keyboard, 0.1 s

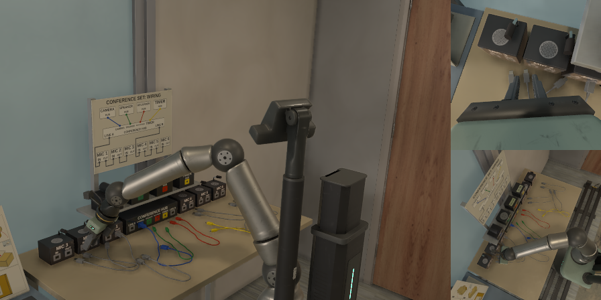R -414 755 1427, -47 87 17, 34 0 94, 26. Base. Camera 806, 1 28 96, 100 -4 0

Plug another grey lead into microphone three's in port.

> f4 q1
